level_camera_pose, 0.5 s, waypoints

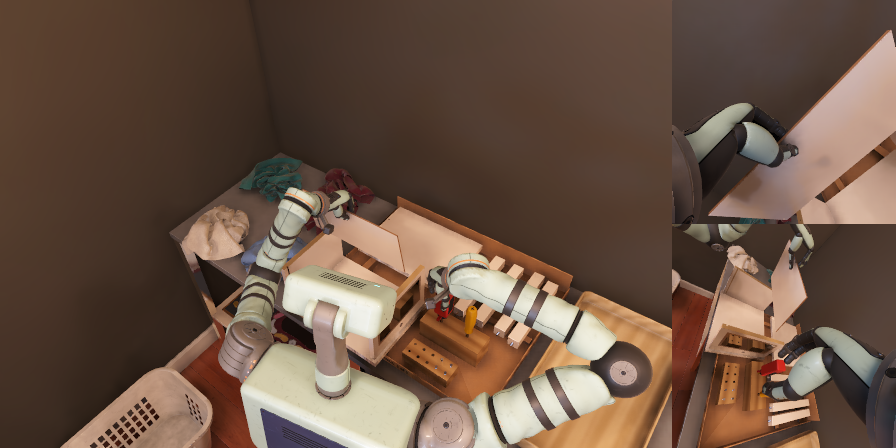R 141 952 736, 0 100 0, -25 0 97, 40, tips 13 13 104, 18 66 106, 3 66 106. L -56 946 1023, 23 94 24, -63 33 -70, 0, tips 14 -32 104, 18 -42 105, 6 -42 104. Base. Camera 1373, -6 69 72, 100 9 0
R535738434500600500475500597040t500500500i500500500m500500500 L486736506523594524437533430000t500500500i500500500m500500500 B500500500

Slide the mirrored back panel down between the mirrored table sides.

R535738434500600500475500597041t500499500m499500499 L471741489501600503437503423001t503476488i498516492m499512492 B500500501
